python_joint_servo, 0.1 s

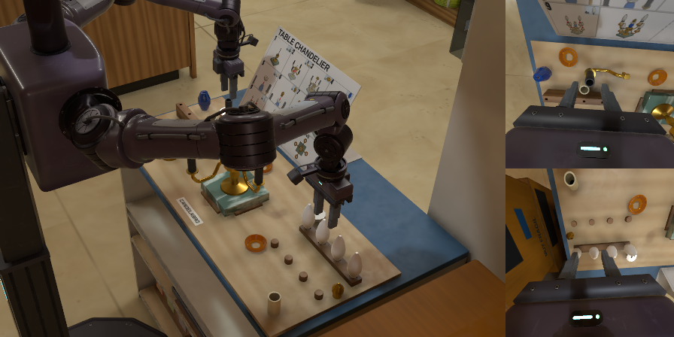R joints 121 54 -135 92 -70 17 -57, 505 -366 1009, 0 0 -100, -1 100 0, 43. L joints 99 29 -122 60 -69 20 -58, 611 284 950, 0 0 -100, -1 -100 0, 43. Torso joints 791. Base. Camera -199 -1228 2022, 40 67 -62, 86 -50 1
right.servo_j([2.115, 0.942, -2.352, 1.612, -1.230, 0.289, -0.987])
right.gripper.move(0.043)
left.servo_j([1.724, 0.513, -2.137, 1.050, -1.201, 0.352, -1.017])
left.gripper.move(0.043)
torso.move(0.791)
base.move(0.000, 0.000, 0.000)

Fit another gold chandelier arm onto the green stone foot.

right.servo_j([2.115, 0.942, -2.351, 1.611, -1.231, 0.290, -0.987])
left.servo_j([1.715, 0.511, -2.138, 1.043, -1.195, 0.351, -1.018])
